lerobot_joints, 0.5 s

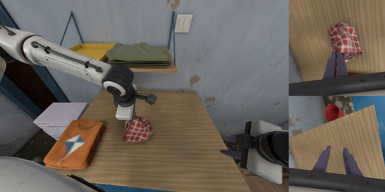R joints 122 56 -125 139 -110 68 6, 409 -214 996, 43 0 -90, -89 17 -42, 39. L joints 121 43 -116 131 85 -76 11, 405 181 1014, 31 8 -95, -91 -25 -32, 4. Torso joints 405. Base. Head 20 40. Camera 150 29 1383, 72 26 -64, 34 -94 0
{"right_j1.pos": 122.3, "right_j2.pos": 55.8, "right_j3.pos": -124.9, "right_j4.pos": 139.3, "right_j5.pos": -110.5, "right_j6.pos": 68.4, "right_j7.pos": 5.8, "right_grip.pos": 30, "left_j1.pos": 120.7, "left_j2.pos": 43.3, "left_j3.pos": -116.3, "left_j4.pos": 131.4, "left_j5.pos": 84.8, "left_j6.pos": -75.5, "left_j7.pos": 11.4, "left_grip.pos": 3, "t1.pos": 404.7, "forward.pos": 0.0, "left.pos": 0.0, "turn_left.pos": 0.0, "pan.pos": 20.2, "tilt.pos": 40.1}

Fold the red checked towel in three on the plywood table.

{"right_j1.pos": 122.2, "right_j2.pos": 55.8, "right_j3.pos": -124.9, "right_j4.pos": 139.3, "right_j5.pos": -110.6, "right_j6.pos": 68.4, "right_j7.pos": 5.8, "right_grip.pos": 30, "left_j1.pos": 115.7, "left_j2.pos": 41.8, "left_j3.pos": -119.4, "left_j4.pos": 134.7, "left_j5.pos": 81.9, "left_j6.pos": -72.1, "left_j7.pos": 16.7, "left_grip.pos": 0, "t1.pos": 405.1, "forward.pos": -0.1, "left.pos": 0.0, "turn_left.pos": 0.0, "pan.pos": 20.3, "tilt.pos": 39.9}
